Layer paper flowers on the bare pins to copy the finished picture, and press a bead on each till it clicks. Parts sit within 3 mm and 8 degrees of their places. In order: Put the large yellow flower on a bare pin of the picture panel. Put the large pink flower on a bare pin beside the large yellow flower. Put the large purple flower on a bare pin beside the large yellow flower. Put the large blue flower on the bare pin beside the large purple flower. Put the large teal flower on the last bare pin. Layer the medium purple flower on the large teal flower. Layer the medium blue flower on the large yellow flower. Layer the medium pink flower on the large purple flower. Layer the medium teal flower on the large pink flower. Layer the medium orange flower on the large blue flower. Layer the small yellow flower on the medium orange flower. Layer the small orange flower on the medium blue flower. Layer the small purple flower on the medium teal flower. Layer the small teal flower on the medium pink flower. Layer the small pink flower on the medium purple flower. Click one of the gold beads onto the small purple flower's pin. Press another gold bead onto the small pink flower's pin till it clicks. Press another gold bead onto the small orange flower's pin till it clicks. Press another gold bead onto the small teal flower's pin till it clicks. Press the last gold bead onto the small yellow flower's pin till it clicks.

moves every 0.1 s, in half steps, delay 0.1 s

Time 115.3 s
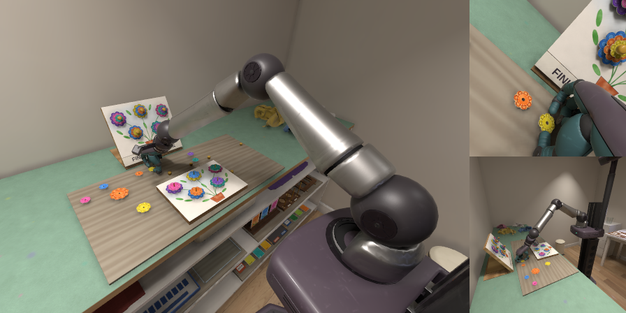C534 R429636416500600500422500562014t517526606i517568607m506543574r490540566l478539560e517530373

Rt500502500i501495500
Rt500503500i500495500
Rt500500499i500499500
R503500499t500502498i500498498m500500499r500500499l500500499
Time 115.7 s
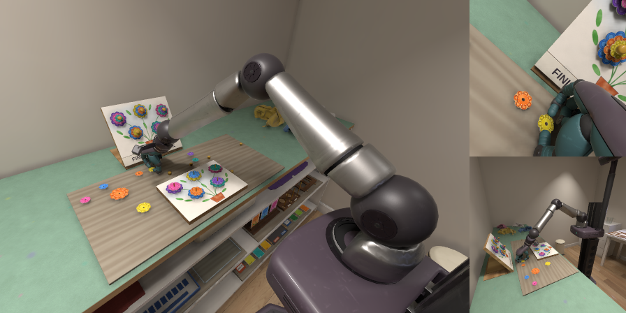C534 R429636416500600500422500562011t517527607i517564608m506543574r490540566l478539560e517530373

Rt500505498i501495497m500500497r500500497l501500497
R503498499
R503494499i501494498m500500497r500500497l501501497
R503488499t500505498m500500497r500500497l501501498
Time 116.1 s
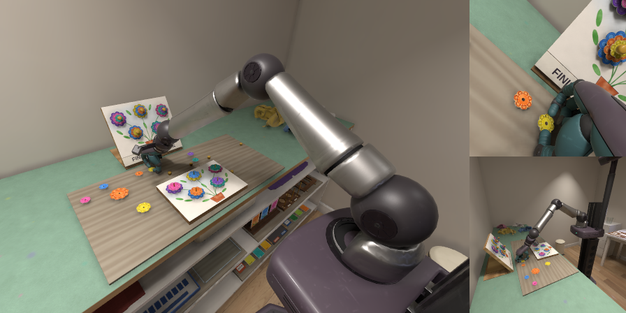C534 R429636416500600500422500562011t517528607i518564608m506543571r490540563l479539557e517530373

R503476499m500500497l500500498
R505464498m500500497r500500497l500500498
R516444489
R530428480500502500500m500500497r500501497l500501498
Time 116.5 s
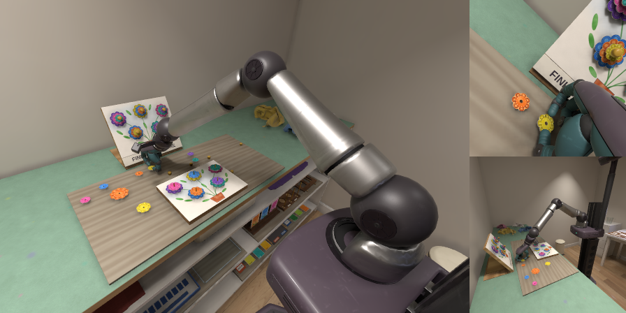C534 R429632416500600500422500562011t517528607i517564608m506543567r490540560l479540554e519526373

R555424463500506500500
R577430448500510500500e537398446
R592452438500510500500m500501498r500501498l500501498
R599472432500510500500
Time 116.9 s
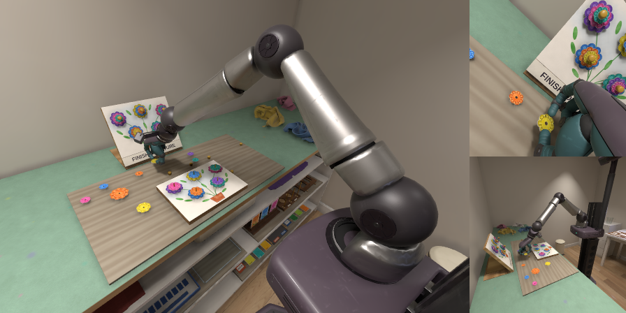C534 R438620409500600500424500565011t517528607i517565608m506543565r490541558l478541553e525509364

R603490429500510500500
R603498429498512499500m500501499r500502499
R605500428499512497500
R605500430499512497500
